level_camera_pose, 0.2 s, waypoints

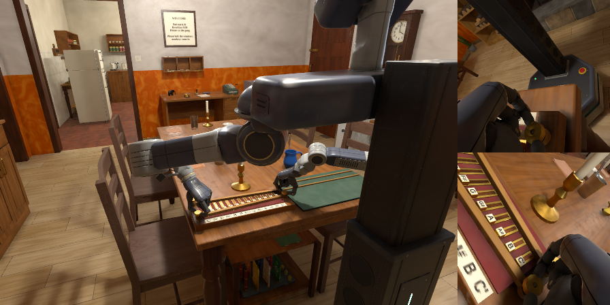R 230 566 964, -1 100 0, -73 -1 68, 11, tips 17 28 107, 18 63 108, 7 45 63, -10 43 56, -22 42 51. L -119 567 818, 1 100 0, -80 1 60, 11, tips 18 -28 107, 18 -63 108, 6 -45 63, -10 -43 56, -22 -42 51. Base. Camera 1375, -1 36 93, 100 1 0
R558642491499600500427499568011t500500500i500500500m500500500r500500500l500500500 L470642454501600500420501560011t500500500i500500500m500500500r500500500l500500500 B500500500

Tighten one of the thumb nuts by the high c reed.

R558642491500600500427500568000t500505497i501493497 L470642454501600500420501560000t499494497i501507497m500500501l501501501
